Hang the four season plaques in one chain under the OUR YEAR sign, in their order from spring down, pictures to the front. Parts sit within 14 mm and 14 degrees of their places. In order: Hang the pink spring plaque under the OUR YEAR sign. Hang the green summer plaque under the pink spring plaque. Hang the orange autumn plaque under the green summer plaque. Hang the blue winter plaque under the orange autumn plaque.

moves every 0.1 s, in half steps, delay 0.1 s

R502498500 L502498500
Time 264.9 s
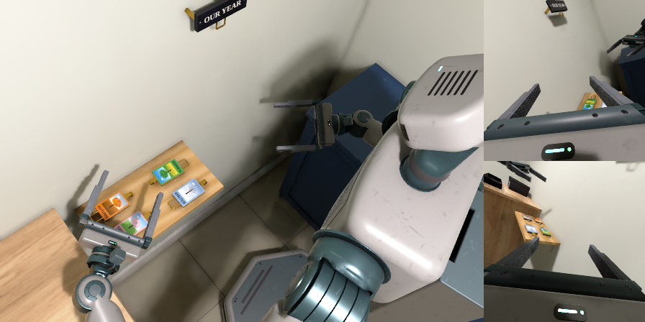C561 R550770433400507495493467594128e678755378 L455735363519507598591537480128e490741227

B498504500
B494513500
L502498496 B489527500
B483540500
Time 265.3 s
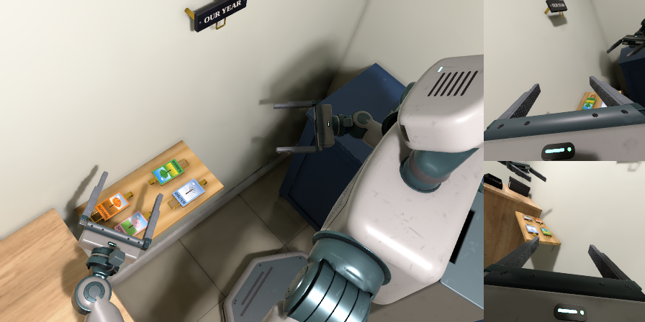C561 R550770429400507494492467594128e677755373 L454735359519508598590537480128e489741222

B478551499
B475557499
B475559499
B476557500
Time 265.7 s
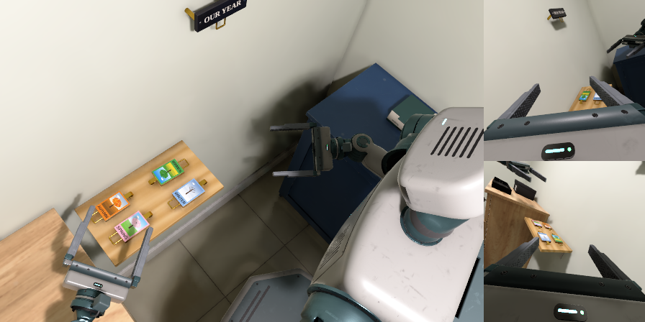C561 R545769403400507495493467594128e673755349 L449735333519507598591537480128e484741198

B478551500
B482543500
B487532500
B492519500
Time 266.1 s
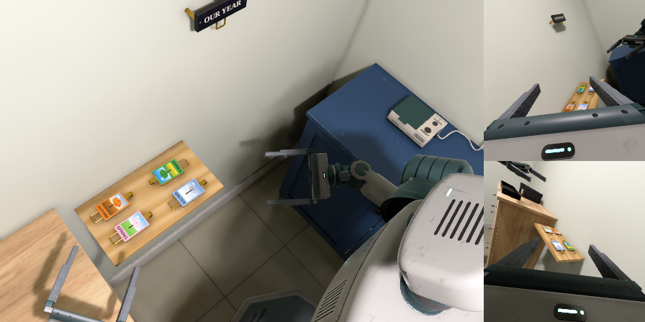C561 R541769384400507495493467594128e669755329 L445735314519507598591537480128e480741179

hold
hold
hold
hold
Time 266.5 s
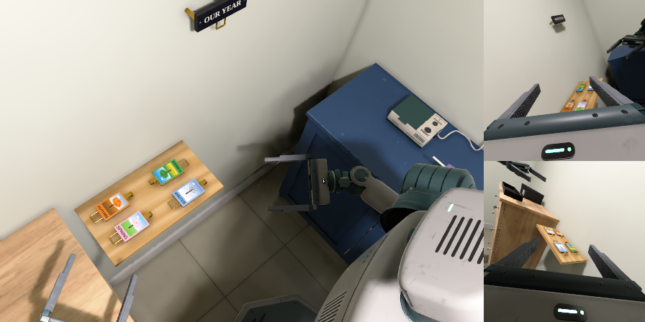C561 R541770383400507495493467594128e669755328 L446735314519507598590537480128e480741178

hold
hold
R502498496
hold
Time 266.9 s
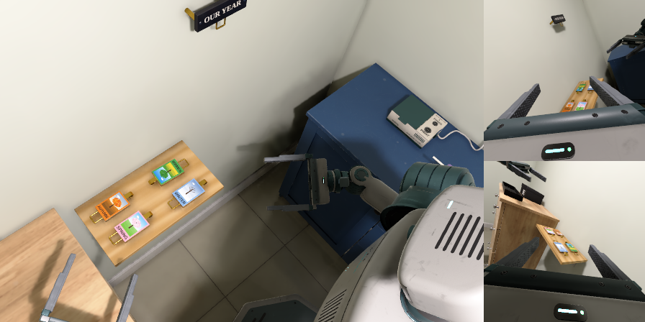C561 R541769382400507495493467594128e669755327 L445735312519507598591537480128e480741177

hold
hold
hold
hold
R479502494500498496460
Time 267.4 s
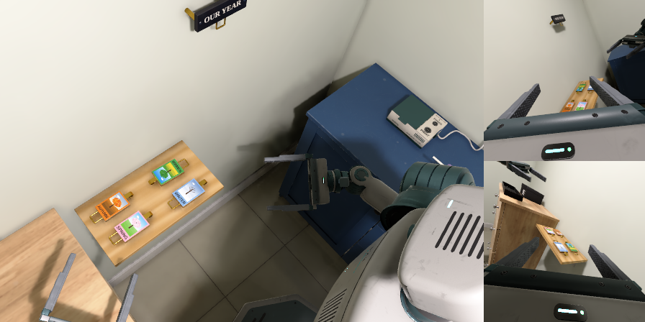C561 R541770383400507495493467594128e669755327 L445735313519507598591537480128e480741177

R453506487499494490460
R420508479500488482460
R398512475499484476500e472516612
R381514469499482470500e444526627
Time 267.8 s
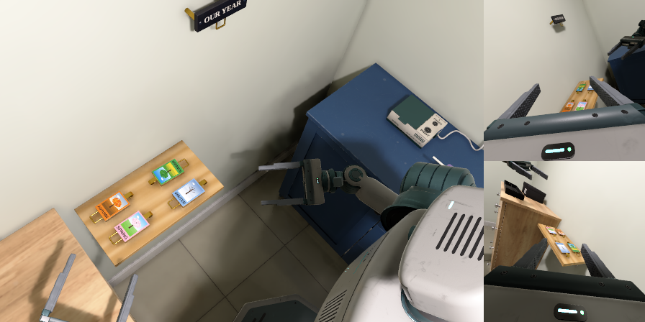C561 R533771380401513491487468594074e667756338 L445735313519507598591537480128e480741177

R369516463500480466500e410540623
R364518461500478462500e376548617
R361518462498476460500e347552608
R361520464499474456500
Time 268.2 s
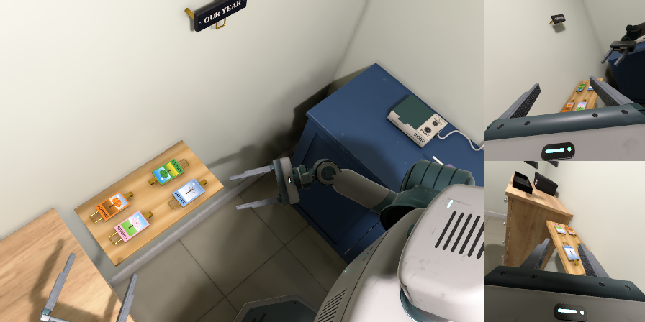C561 R513774374407530480471471591074e650763355 L445735313519507598591537480128e480741177

R361520464499474454500
R361520462499474454500
R361518462499474456500
R363516463499476458500
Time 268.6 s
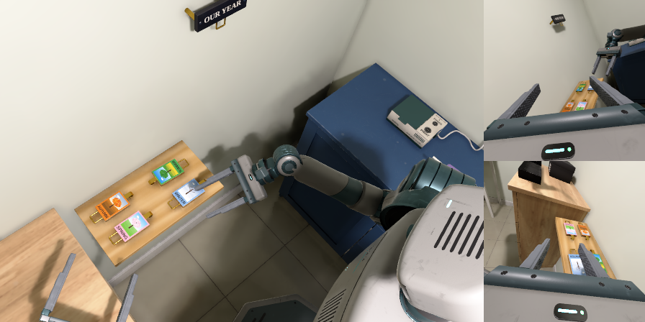C561 R490777367420551468453481586074e618768369 L445735313519507598591537480128e480741177

R365514463500476460500
R371512466500478464500
R379512468500480468500
R396510472501484472500
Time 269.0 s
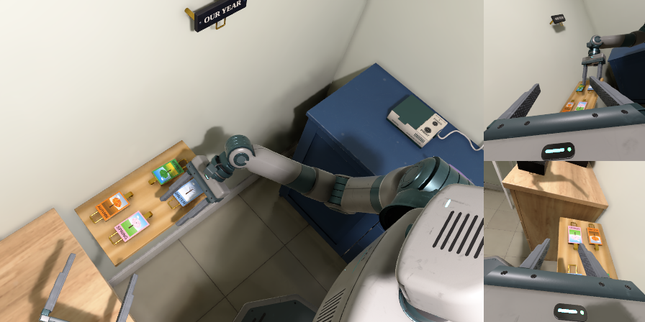C561 R469780361438566459439492579074e586764377 L445735313519507598591537480128e480741177

R416506477500488478500
R447502484502492486500
hold
hold
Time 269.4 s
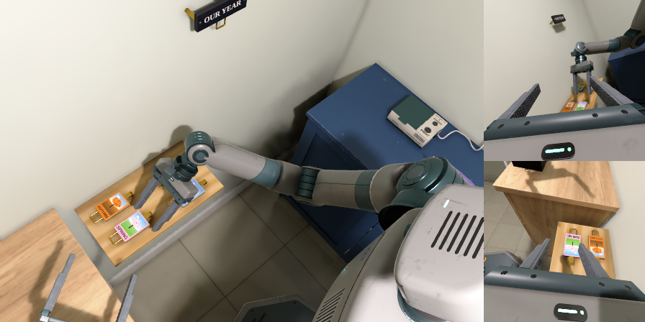C561 R456782357449573455434500575074e570759378 L445735313519507598591537480128e480741177

hold
R502498502
hold
R500502502
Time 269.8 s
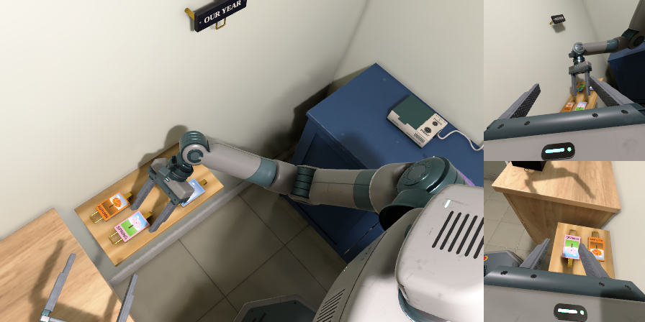C561 R455781357449573455433500574074e570759378 L445735313519507598590537480128e480741177

R493520511
R485540523498502502500
R478556532498504502500
R476562534
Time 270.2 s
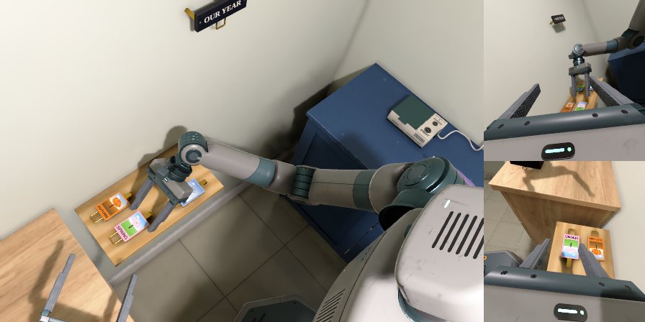C561 R454785359449573455434500575074e569759377 L445735313519507598591537480128e480741177

R477560522
R481552508
R484542496
R489532491
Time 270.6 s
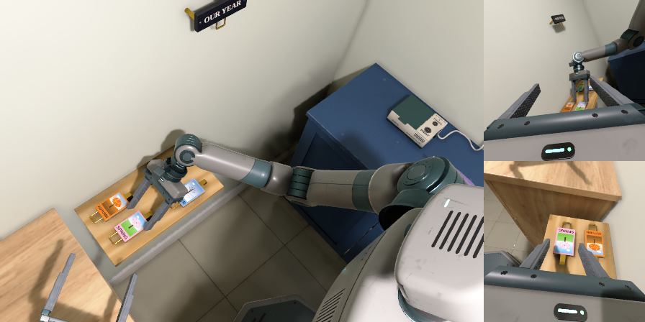C561 R450795362448573455434500576074e567759375 L445735313519507598591537480128e480741177

R493524491
R496516496
R498510498
hold
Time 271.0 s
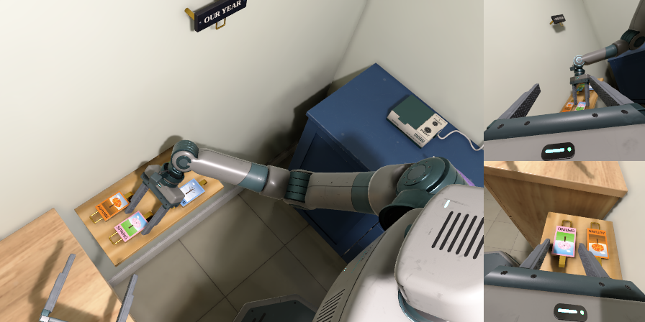C561 R448799361448573455435500576074e566759374 L445735313519507598591537480128e480741177

hold
R504498500500500500460
R504498500500500500460
R504498500500500500460
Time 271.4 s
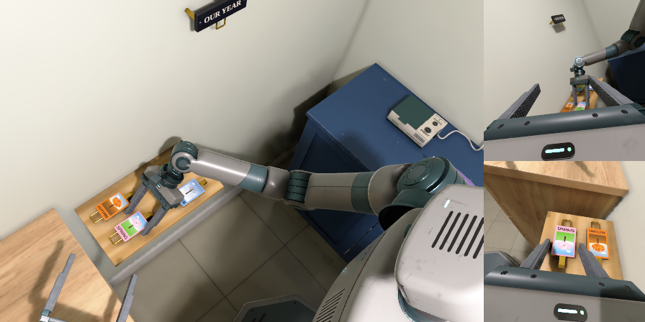C561 R448799361448573455435500576057e566759374 L445735313519507598591537480128e480741177

R502498500500500500490
R502498500500500500490
R502498500500500500490
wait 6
R504496500
hold
R506496501
hold
hold
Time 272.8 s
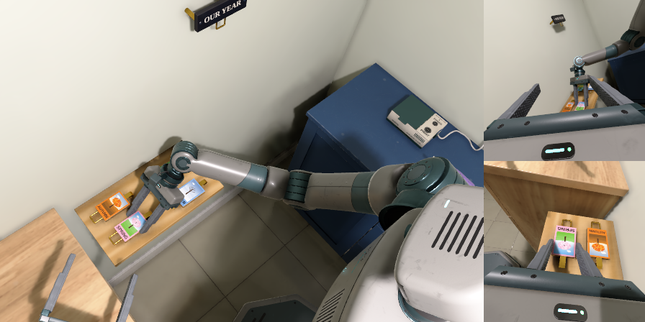C561 R448799361448573455435500576057e566759374 L445735313519507598591537480128e480741177

hold
hold
R502482498
R506466499
R515446506506498501500
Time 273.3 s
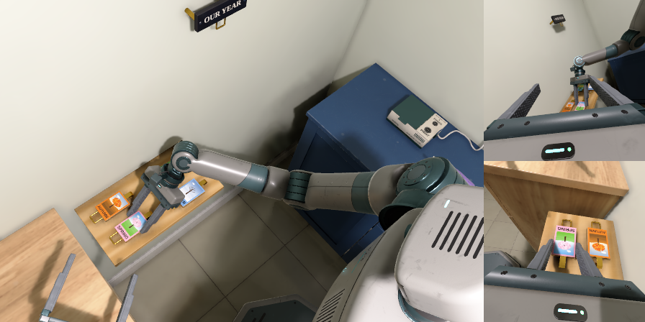C561 R448798361448573455435500576057e566759374 L445735313519507598591537480128e480741177

R526430517510492499500
R539416532518486498500
R549406544525480497500
R558398555533476496500e505452581
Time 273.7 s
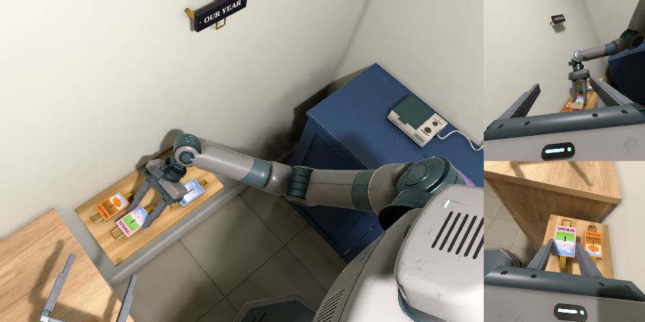C561 R452788364450576458432496573057e567757380 L445735313519507598591537480128e480741177

R565394564541472496500
R571390570547466495500
R574388577551462496500
R576386581555458494500
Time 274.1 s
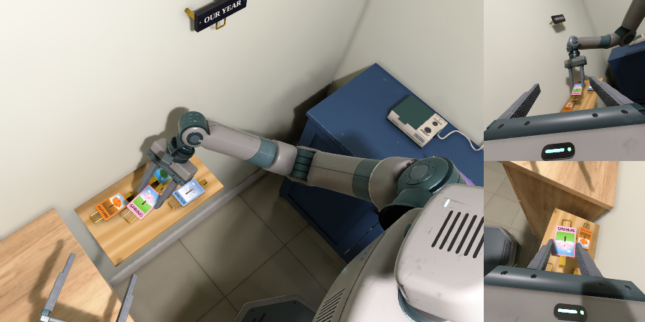C561 R461771374457584468422482559057e568748394 L445735313519507598591537480128e480741177

R577386585559456492500e506396609
R577386589563454493500e513376618
R576386591565454493500e526352628
R578388593565454493500e536336625
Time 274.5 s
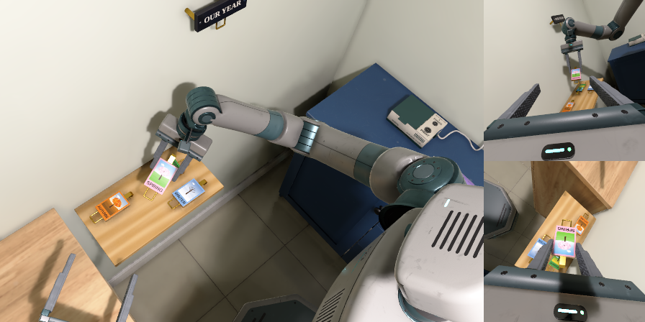C561 R472754387464592488410469531057e570730412 L445735313519507598591537480128e480741177

R578386595567452491500e544330614
R578386595567452491500e548338594
R574386595565452491500e554358574
R572386595565454493500e564362561
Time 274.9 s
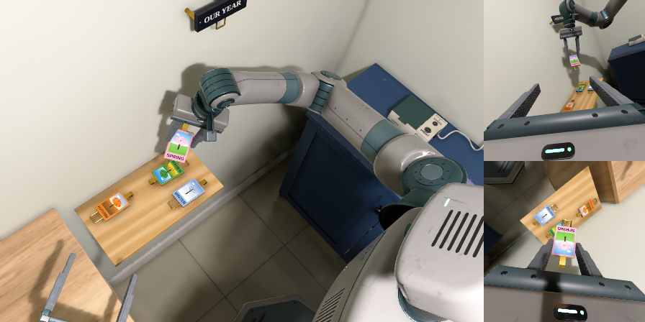C561 R483736402466593514406466495057e577705428 L445735313519507598591537480128e480741177

R572386595563456493500e573378550
R570384594561458493500e580394541
R570384590557460494500
R567386588553462494500
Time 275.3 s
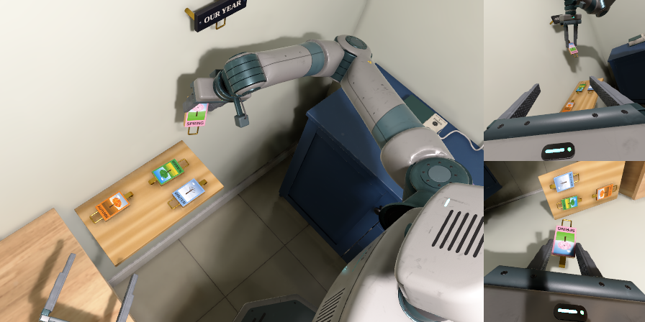C561 R493719417462585536411476462057e589688436 L445735313519507598591537480128e480741177

R563390583549466495500
R558398577545470495500
R553408568539474496500
R544422557530480497500
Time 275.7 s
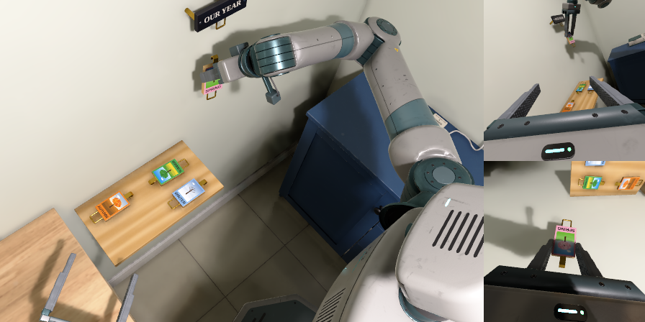C561 R502702430456575549419491442057e603679438 L445735313519507598590537480128e480741177

R535436544524484499500
R523458529
hold
hold
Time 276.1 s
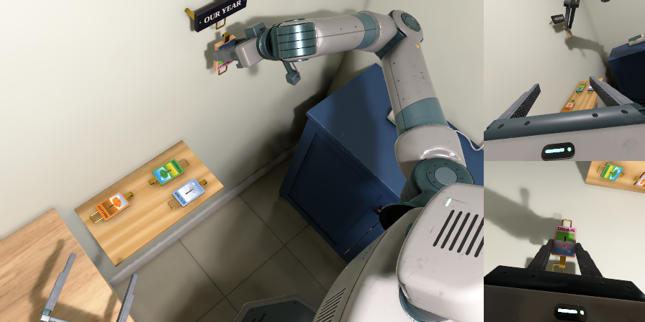C561 R507693438452569554425499434057e611675438 L445735313519507598590537480128e480741177

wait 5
R502498496
hold
hold
R497494508
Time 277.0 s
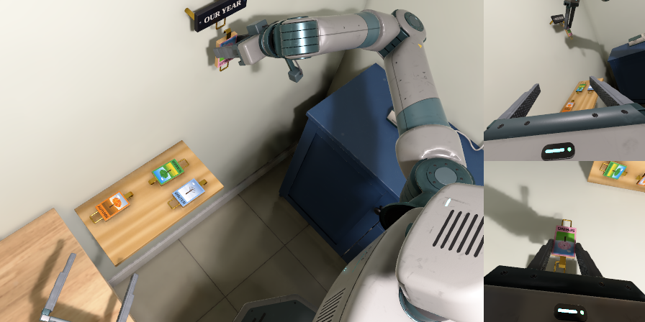C561 R508693438452568555425499434057e611675438 L445735313519507598590537480128e480741177

R492492519
R485492528
R481494528502498500500
R481496526
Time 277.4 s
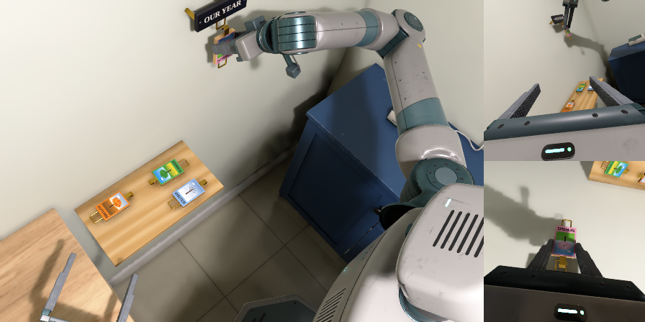C561 R505692441452569554425499434057e610675438 L445735313519507598590537480128e480741177

R486500521
R491504513500500500500
R495512506e496500500
R500518500
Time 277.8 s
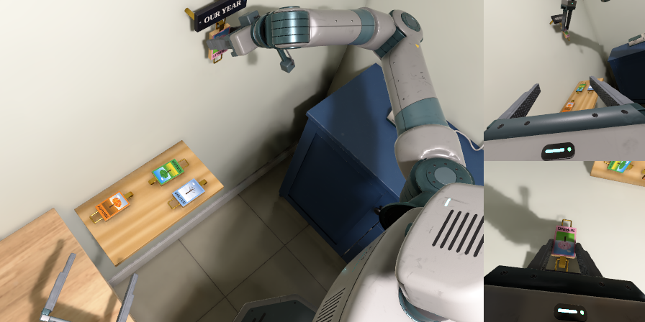C561 R503693444451568554425500434057e609676438 L445735313519507598590537480128e480741177

R502520498
hold
hold
hold
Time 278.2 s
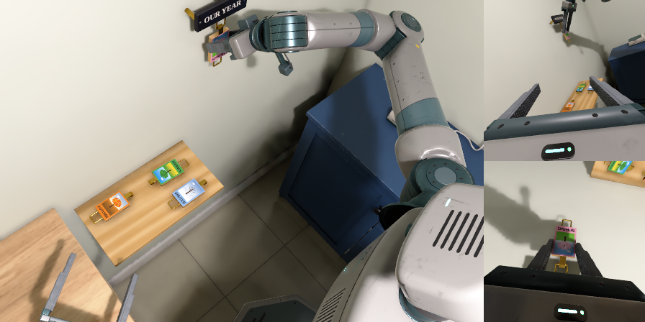C561 R503695444451568555425500434057e610676438 L445735313519507598590537480128e480741177

R502500498
hold
R502500498
R502500498500500500517
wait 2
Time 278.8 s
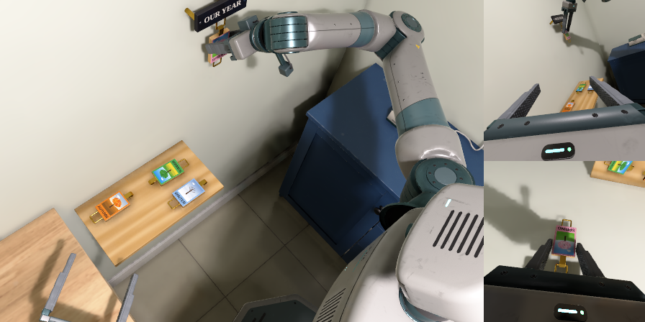C561 R503696444451568555425500434074e610677438 L445735313519507598590537480128e480741177

hold
hold
hold
hold
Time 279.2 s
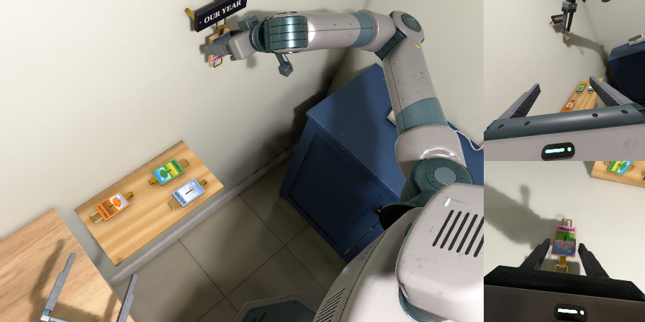C561 R503696444451568554425500434074e610677438 L445735313519507598590537480128e480741177

hold
R514496485
R523498470498500500500
R523518456492506501500
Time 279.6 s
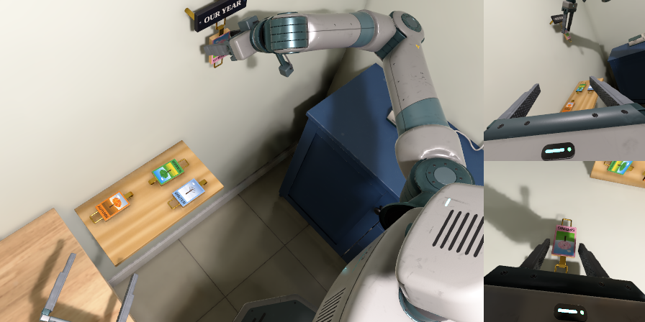C561 R504696443451568554425499434074e611676438 L445735313519507598591537480128e480741177

R514542447481514504500
R498576443469524507500
R484600442457532507505
R472620443447540510500
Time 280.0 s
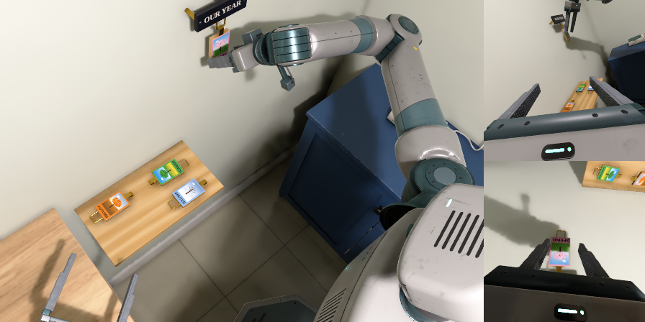C561 R505705435455574550419489442079e608681438 L445735313519507598590537480128e480741177

R462630441438546511500e447564492
R456638443430552512500e453568489
R450638442426556514500
R446640444420560515500
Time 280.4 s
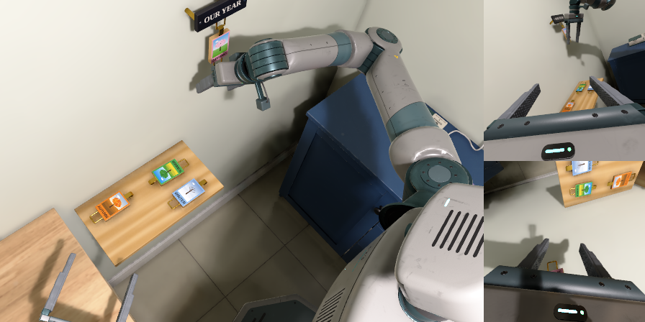C561 R499726426461587532409469473079e600691436 L445735313519507598591537480128e480741177

R444638443418562517500
R441638447413566519500
R439634449413566519500
R437632451413566519500
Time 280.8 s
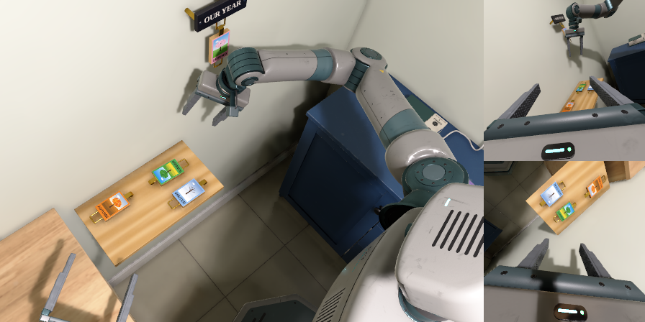C561 R490748417461592504411461522079e597705432 L445735313519507598591537480128e480741177

R435630454415564519500
R432630456418562517500e499600452
R432628460422560517500
R436620465430554514500
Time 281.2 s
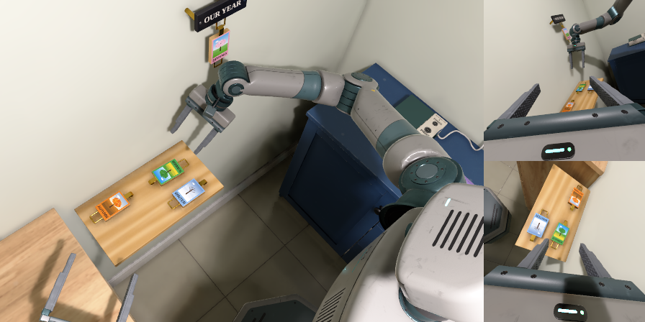C561 R479768410451584478428476565079e597721425 L445735313519507598591537480128e480741177

R439612469438548513500
R449596474450540513500
R458578481461532510500
R473550487475522507500
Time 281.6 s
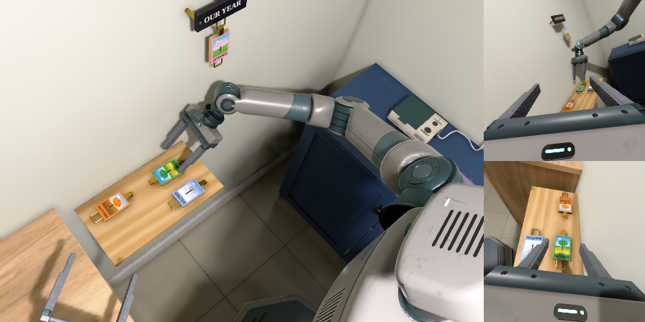C561 R470785405440573466447496585079e595734416 L445735313519507598591537480128e480741177

hold
hold
hold
hold
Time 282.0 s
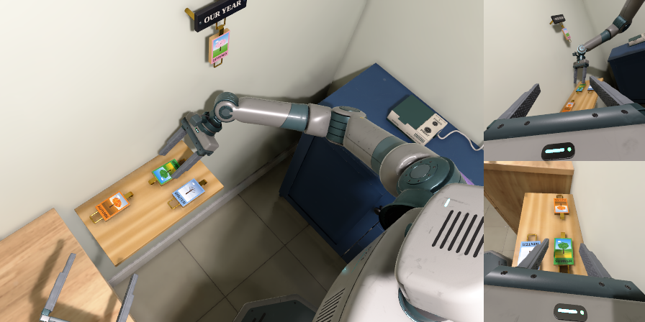C561 R468788404437570465452500587079e595737413 L445735313519507598590537480128e480741177

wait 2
R492520495
R483540490
R475556485500502502500
R475554485
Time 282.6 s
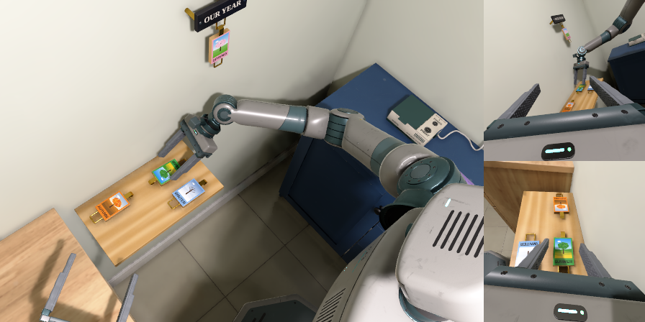C561 R466794403437569465452500588079e592739411 L445735313519507598591537480128e480741177

R483542488
R491526493502500500500
hold
R500504498
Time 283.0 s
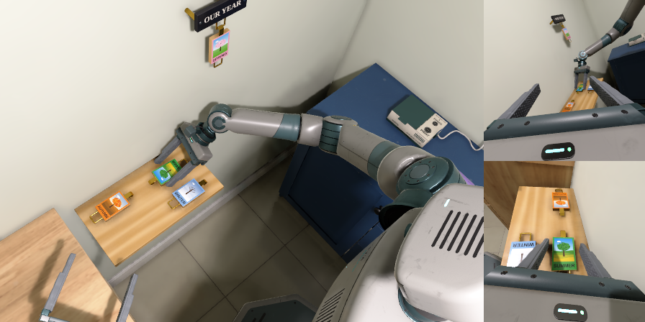C561 R464799402437569466452500588079e590742409 L445735313519507598591537480128e480741177

hold
R500498498500500500460
R502498498500500500460
R502498498500500500460
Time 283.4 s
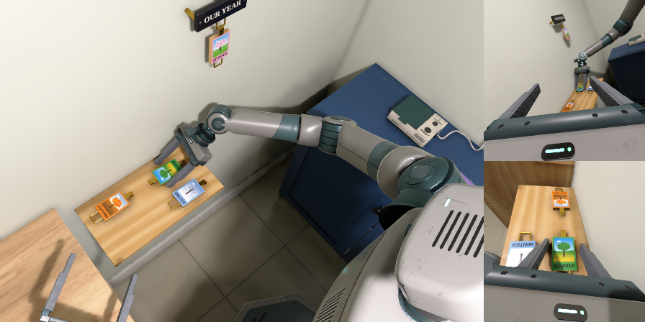C561 R464799402437569466452500588057e590742409 L445735313519507598591537480128e480741177

R502498498500500500460
R502498500500500500490
R502498500500500500490
R502498500500500500490
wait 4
R504484498
R504468496500502502500
R510450499503506510500
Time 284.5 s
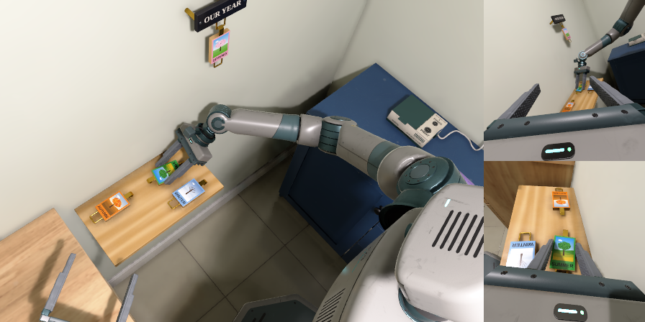C561 R464798402437570466452500588057e590741409 L445735313519507598591537480128e480741177

R516440504504514521500
R523432513506520533500e587508500
R528424519507526543500
R536418524508530551500
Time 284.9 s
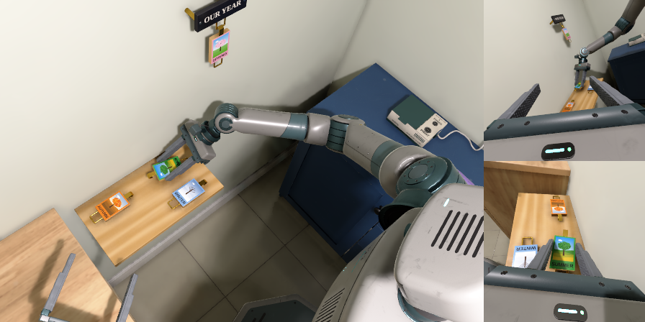C561 R466790403427563472459493591057e601742410 L445735313519507598590537480128e480741177

R541414527510534555500
R547410529510536557500
R553406534512536558500
R558406537511536560500
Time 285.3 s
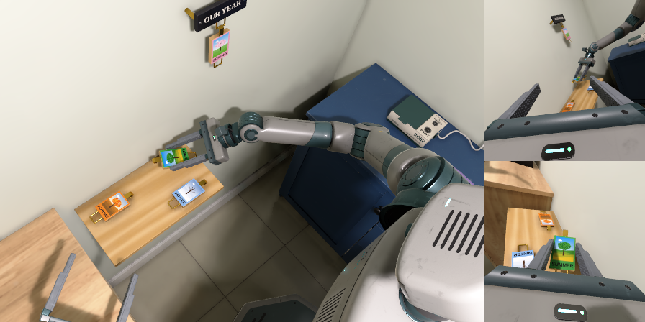C561 R472777407409540489480480596057e620748403 L445735313519507598590537480128e480741177

R562406539511536560500
R566408544511538560500
R569408546512538558500
R571410546512538558500
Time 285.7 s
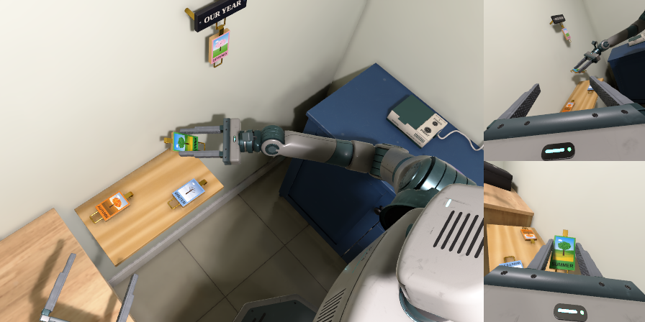C561 R481762414401511509505473596057e632755389 L445735313519507598590537480128e480741177

R573410548512538558500
R573414548512538558500
R571416550512538558500
R569422548510536557500e482532444
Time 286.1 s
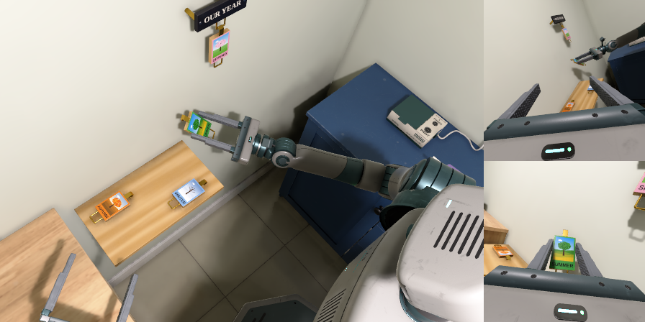C561 R491749421406480528532473591057e636760378 L445735313519507598590537480128e480741177

R567424548512536558500e466534448
R563430545512536558500e449536450
R560434543512536558500e434536456
R554442542510536555500e421534465
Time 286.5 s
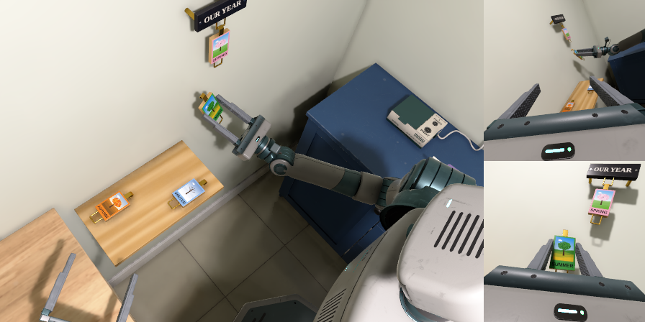C561 R501737429424451542556483581057e631765370 L445735313519507598590537480128e480741177

R546448539510534551500e413530472
R534458538507528545500
R524466535506522537500
R513478526504514523500
